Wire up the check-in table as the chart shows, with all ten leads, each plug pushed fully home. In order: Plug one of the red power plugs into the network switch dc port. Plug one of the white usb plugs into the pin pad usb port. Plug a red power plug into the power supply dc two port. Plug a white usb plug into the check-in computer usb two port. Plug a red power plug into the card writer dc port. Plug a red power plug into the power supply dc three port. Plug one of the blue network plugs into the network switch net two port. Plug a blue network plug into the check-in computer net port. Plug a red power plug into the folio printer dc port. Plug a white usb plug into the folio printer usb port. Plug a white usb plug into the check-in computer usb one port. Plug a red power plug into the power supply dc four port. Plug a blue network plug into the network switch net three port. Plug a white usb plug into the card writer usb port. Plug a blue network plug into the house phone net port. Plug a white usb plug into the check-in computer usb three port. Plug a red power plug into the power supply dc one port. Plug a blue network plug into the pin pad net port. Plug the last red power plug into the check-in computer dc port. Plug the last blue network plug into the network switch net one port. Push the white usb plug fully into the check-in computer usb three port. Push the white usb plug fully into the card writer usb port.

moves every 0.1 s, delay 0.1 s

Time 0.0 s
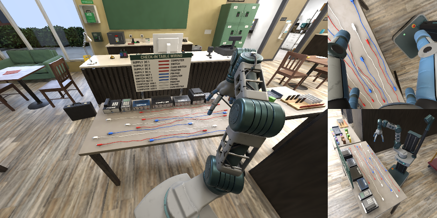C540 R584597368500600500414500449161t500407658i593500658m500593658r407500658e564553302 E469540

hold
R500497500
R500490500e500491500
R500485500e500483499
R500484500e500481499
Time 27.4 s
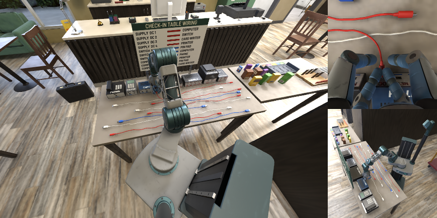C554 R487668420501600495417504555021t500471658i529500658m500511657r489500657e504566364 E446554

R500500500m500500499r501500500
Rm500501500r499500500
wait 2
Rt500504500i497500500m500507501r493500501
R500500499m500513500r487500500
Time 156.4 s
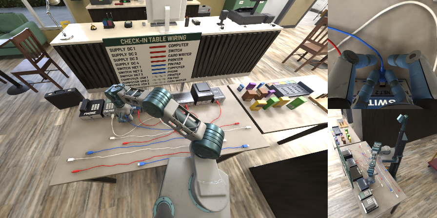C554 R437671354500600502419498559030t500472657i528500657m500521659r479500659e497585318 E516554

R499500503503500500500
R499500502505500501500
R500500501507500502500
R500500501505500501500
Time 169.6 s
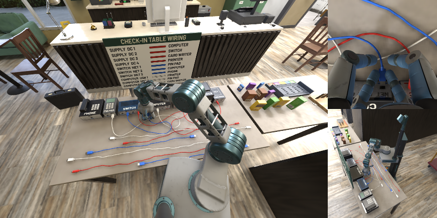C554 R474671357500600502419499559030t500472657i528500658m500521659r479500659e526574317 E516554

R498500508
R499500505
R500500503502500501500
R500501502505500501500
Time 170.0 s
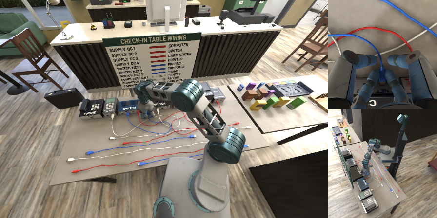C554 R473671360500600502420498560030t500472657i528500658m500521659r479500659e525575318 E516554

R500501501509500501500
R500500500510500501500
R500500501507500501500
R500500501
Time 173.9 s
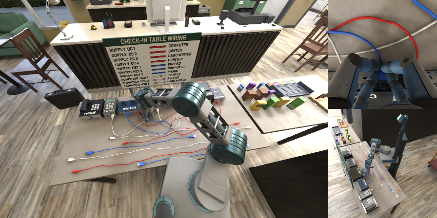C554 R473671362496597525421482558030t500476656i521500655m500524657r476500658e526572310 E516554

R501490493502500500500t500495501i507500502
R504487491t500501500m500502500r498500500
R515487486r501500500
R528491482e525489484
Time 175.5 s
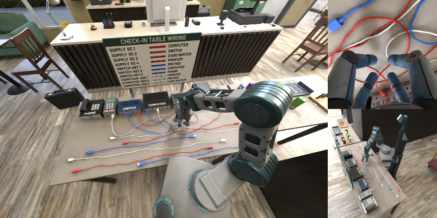C554 R543665346506599515467488594037t500472657i528500657m500528657r472500657e571554290 E516554

R560500498497517501500e526501490
R560499498497517501500
R560499498497518502500
R560500499497518502500
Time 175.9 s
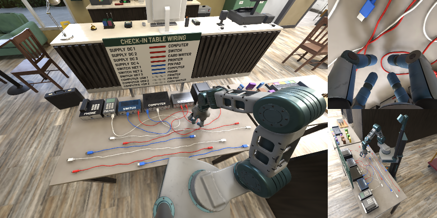C554 R572665345507599508496492600037t500472657i528500657m500528657r472500657e582554286 E516554

R561499498498518502500
R561499498498518502500
R561500498498518502500
R561500499498517502500
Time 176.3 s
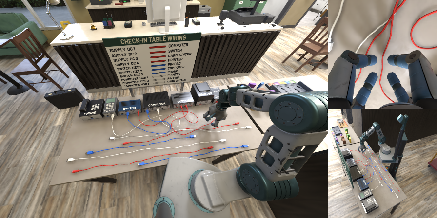C554 R598665344505600503522496597037t500472657i528500657m500528657r472500657e592555285 E516554

R559499499499517502500
R555500499499516502500
R547500499499514502500e522510501
R540500499500511501500
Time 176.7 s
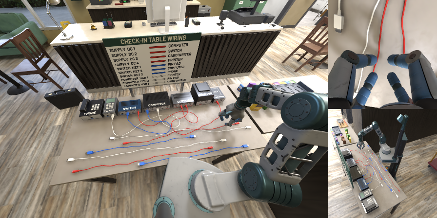C554 R621665343501600500544499590037t500472657i528500657m500528657r472500657e603558286 E516554

R531500499500509501500
R521500500500506501500
R511500501500503500500
hold
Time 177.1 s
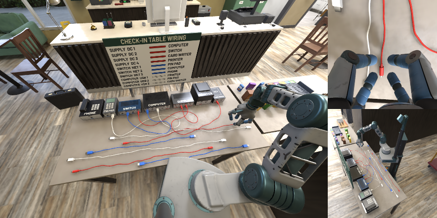C554 R630665343500600500553500585037t500472657i528500657m500528657r472500657e607560287 E516554

hold
hold
R503509501500500499500
R506517501
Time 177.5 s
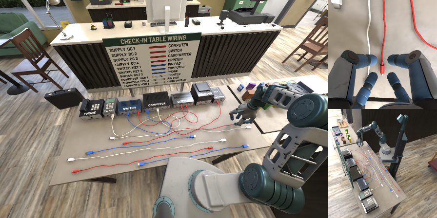C554 R631665343500600500553500585037t500472657i528500657m500528657r472500657e608561288 E516554

R506520502500500499500
R505517501501501499500
R502513500
R501509500
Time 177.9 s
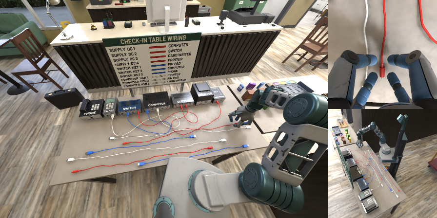C554 R633673343501600500553499585037t500472657i528500657m500528657r472500657e609564291 E516554

R500505500
hold
hold
hold
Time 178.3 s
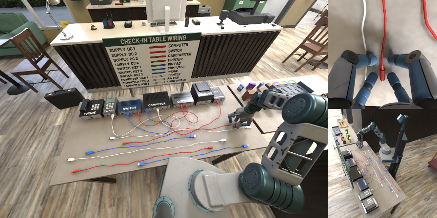C554 R633675343502600501553499585037t500472657i528500657m500528657r472500657e610564291 E516554

Rm500494501r506500501
hold
Rm500494501r506500501
Rm500494500r506500500
Rm500494500r506500500
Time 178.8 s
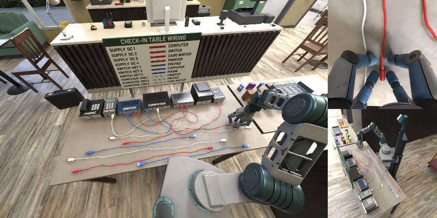C554 R633675343502600501553499585030t500472657i528500657m500522658r479500658e610564291 E516554

Rm500494500r506500500
Rm500494500r506500500
Rm500494499r506500499
Rm500494499r507500499
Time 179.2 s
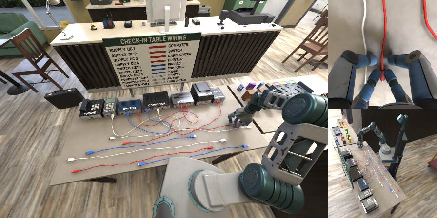C554 R633675343502600501553498585025t500472657i528500657m500516658r484500659e610564291 E516554

Rm500494499r507500498
Rm500494500r508500498
Rm500493499r510500497
Rm500490496r511500495
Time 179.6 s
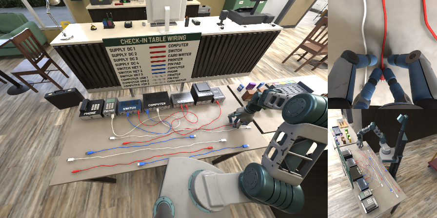C554 R633674343502600501553498584023t500472657i528500657m500514660r486500659e610564291 E516554

R499498500m500489494
R499493500499499500500
R499487500500498500500
R499482500500496500500
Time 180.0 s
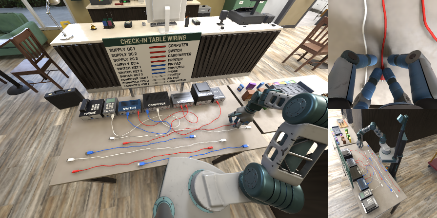C554 R633671343502600501552499585023t500472657i528500657m500514659r487500659e609563290 E516554

R497477500500491500500
R494473502500486500500
R489471503500482500500
R484471505500479499500
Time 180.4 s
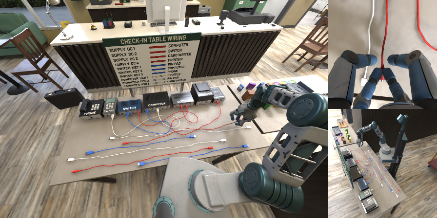C554 R630660344502600501535498594023t500472657i528500657m500514659r487500659e606559286 E516554

R475477510500476499500
R465485514500474500500
R460493517500473500500
R459499517500473499500
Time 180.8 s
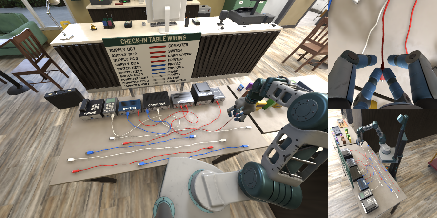C554 R619653348502600502504498600023t500472657i528500657m500514659r487500659e600556285 E516554

R459504517500473499500e486504510
R459507518500472500500
R460510517501472501500
R461514518501472500500
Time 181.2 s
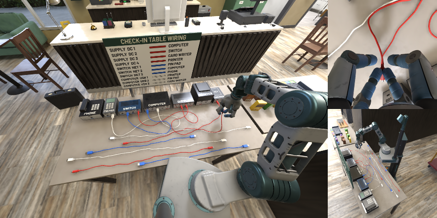C554 R600656357501600504458497591023t500472657i528500657m500514659r487500659e594557291 E516554

R463520516501473500500
R467524516501474500500
R475524517501476500500
R483520519501479500500
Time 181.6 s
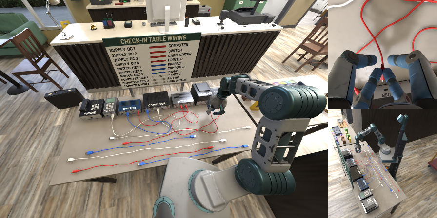C554 R587664363500600505430497571023t500472657i528500657m500514659r487500659e589562300 E516554

R491515521501487501500
R495510522501494501500
R497507519500498500500
R498504514
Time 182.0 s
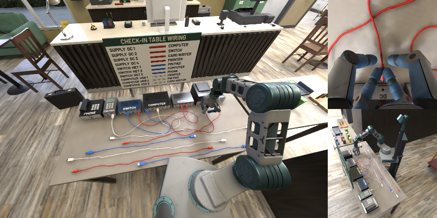C554 R583670372499600505419496558023t500472657i528500657m500514659r487500659e587567309 E516554

R499502507
hold
hold
R499499503501501500500
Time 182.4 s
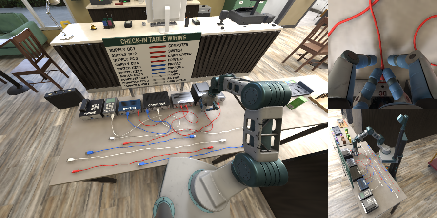C554 R583671375499600505419496558023t500472657i528500657m500514659r487500659e587567311 E516554

R498498506
R499498506
R499499504
R499500504
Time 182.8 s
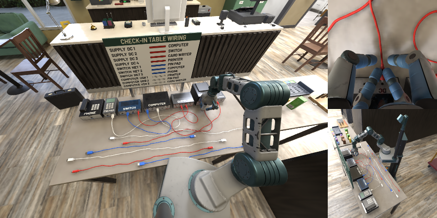C554 R582670377499600505419496559023t500472657i528500657m500514659r487500659e586568312 E516554

R499500504
R499500504501500500500
R500500502502500500500
R500499502503500500500
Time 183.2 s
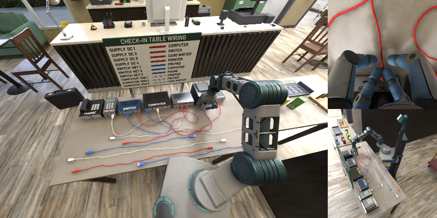C554 R582670378499600506419496559023t500472657i528500657m500514659r487500659e586568312 E516554

R500499502505500501500
R499499502506500501500
R500498501506500501500m500497497r502500498
R499499501504500501500r501500498
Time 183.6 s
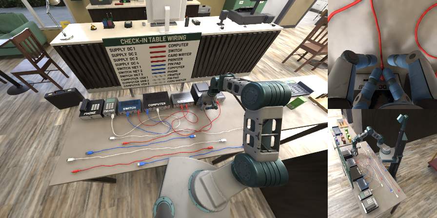C554 R582670379498599513419491559023t500472657i528500657m500514659r487500659e587567309 E516554

R499499502r500500498
Rm500497498r502500498
Rm500499500r502500499
hold
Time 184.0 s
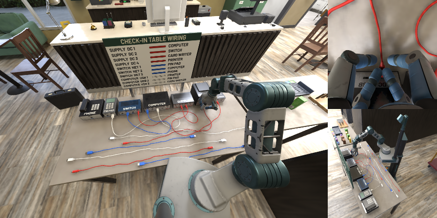C554 R582670379498599515419489558020t500472657i528500657m500511657r487500657e587567309 E516554

Rm500500501
Rr501500500
R500500500501500500500t500503500i497500500m500513500r488500500
R500500499503500500500
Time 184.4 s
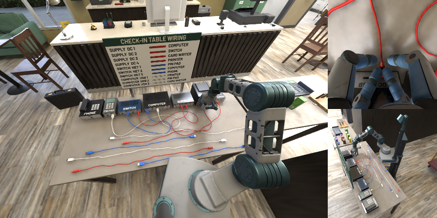C554 R582670379497599516419489558022t500473657i527500657m500514658r486500658e587567308 E516554

R500500497504500501500t500502500r489500500
R500499498m500508500r492500500
R501500496m500506500r494500500
R502501493498500499500m500502500r498500500
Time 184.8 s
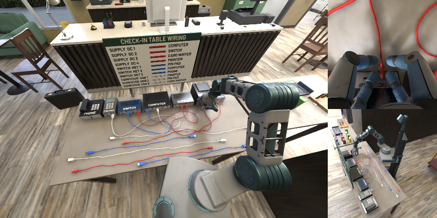C554 R582670378497598519420486558031t500475657i525500657m500525657r475500657e588565306 E516554

R502502491495500499500r501500500
R501504494489499498500m500499500
R501506498484500497500
R500507501481500497500
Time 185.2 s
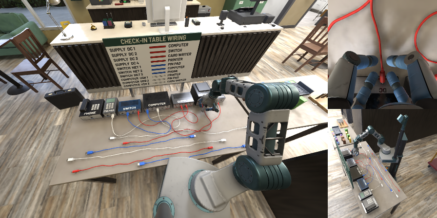C554 R583671375499600509419494558032t500475657i525500657m500526657r474500657e586567311 E516554

R499505502483500498500
R499503501490500498500
R500501500497500499500
hold
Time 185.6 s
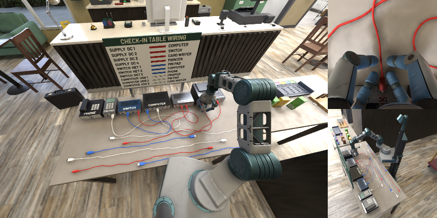C554 R582673375502599489419507558031t500475657i525500657m500525657r475500657e584572319 E516554

hold
Rm500494501r506500501
hold
Rr506500500
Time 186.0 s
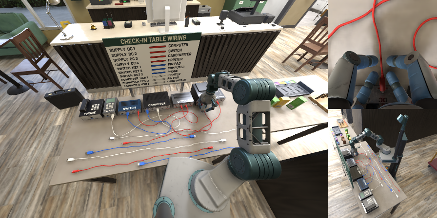C554 R583673375501599490419507558029t500475657i525500657m500523658r477500658e584572319 E516554

Rm500494500r506500500
Rm500494500r506500500
Rm500494500r506500500
Rm500494500r506500500
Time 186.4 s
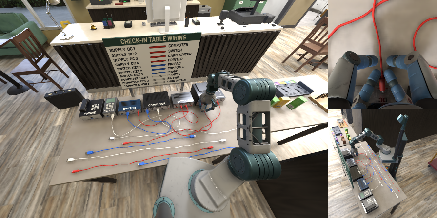C554 R583673375502599490419507558022t500475657i525500657m500515658r485500658e584572319 E516554

Rm500493499r506500499
Rm500494499r506500498
Rm500493499r510500497
Rm500491497r510500496
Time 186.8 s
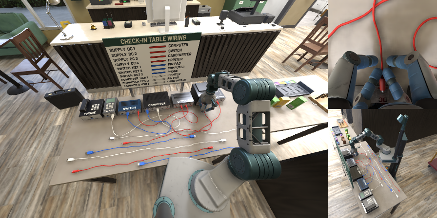C554 R583673375502599490419507558019t500475657i525500657m500513660r487500659e584572319 E516554

Rm500489495r511500495
Rm500488494r513500493
R500499501m500489494
R500498502501500500500
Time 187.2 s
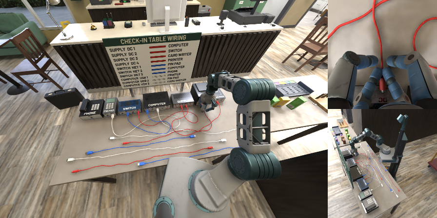C554 R583673375502599489419507558018t500475657i525500657m500512659r488500659e584572319 E516554

R500497503504500500500
R499497503507500501500
R499498503511500502500
R499499505514500503500
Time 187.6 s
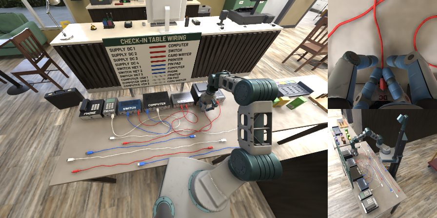C554 R582672376501600496419503559018t500475657i525500657m500512659r488500659e585570315 E516554

R499500507514500502500m500497498r503500498
R498500509511500502500m500497497r505500497
R497500511507500501500r506500496
R497499513m500495497r508500496
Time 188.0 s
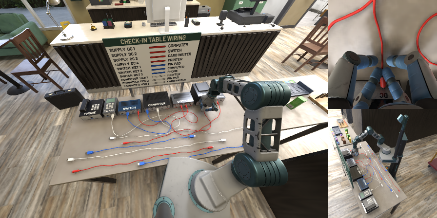C554 R583673376498599511419492559018t500475657i525500657m500512659r488500658e587567311 E516554

R496499513m500493496r509500495
R496499512503499501500m500491496r511500495
R497497507
R498495501
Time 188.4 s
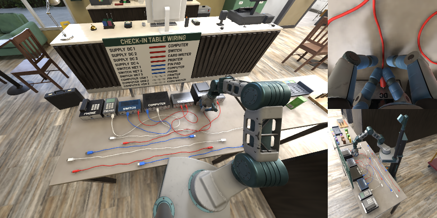C554 R582674377498599511419492558017t500475657i525500657m500511658r489500658e587568311 E516554

R498496501
R499498503
hold
hold
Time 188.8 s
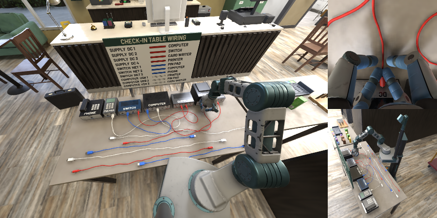C554 R583673376498599513419491558018t500475657i525500657m500512658r489500658e587567309 E516554

R499499503t500499500i501500500m500512499r487500499
R499500501t500498500i502500500m500519498r480500499
R499499499m500521498r478500498
R501498495498500499500m500511499r483500498
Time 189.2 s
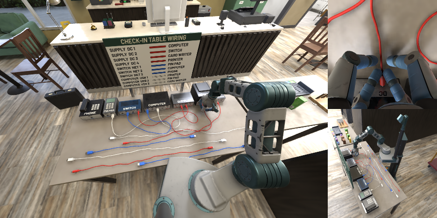C554 R582673376498599514419490558034t500473657i526500657m500527657r473500657e587566308 E516554

R501497497487500497500m500501500r497500500
R500496501477500496500m500497501r504500501
R498498503481500497500m500497501
Rr504500501
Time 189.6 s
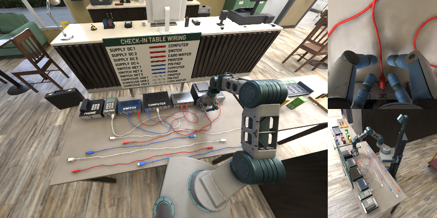C554 R583672374502600491419507559036t500473657i527500657m500528657r472500657e585570317 E516554

Rm500499500r501500501
R500500500499500500500
hold
hold
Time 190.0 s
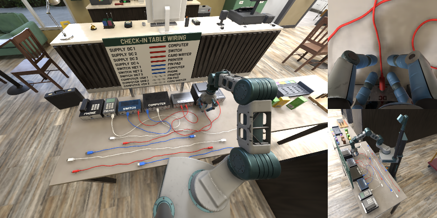C554 R583671374502599489419507558036t500473657i527500657m500527657r473500658e584571319 E516554

R500502500
R501505501
R501505501
R500504501
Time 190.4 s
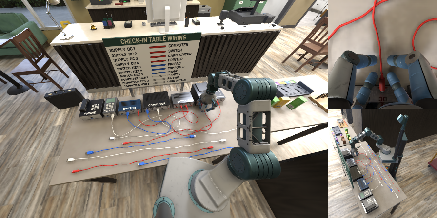C554 R583673375502599489419508558035t500473657i527500657m500527657r473500658e584571319 E516554

R500502501
R500501501
hold
hold
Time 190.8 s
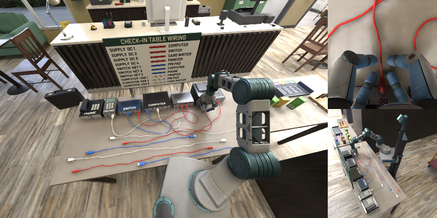C554 R583674375502599490419507558035t500473657i527500657m500527657r474500658e584572320 E516554

Rm500494501r506500501
hold
hold
hold
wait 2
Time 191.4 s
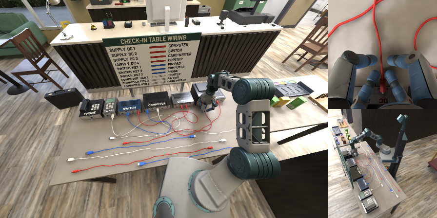C554 R583674375502599489419508558029t500473657i527500657m500521658r479500659e584572320 E516554

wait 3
R500498501
R499496502501500500500
R499496503504500500500
R499496502507500501500
R499497502509500502500
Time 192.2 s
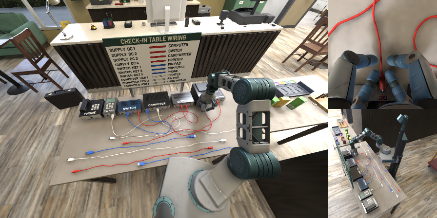C554 R583672376502600493419505559029t500473657i527500657m500521658r479500659e584570317 E516554

R500499502510500502500m500499500e506494483
R500501502511500502500
R500502502511500502500r501500500
R499502503508500502500m500498500
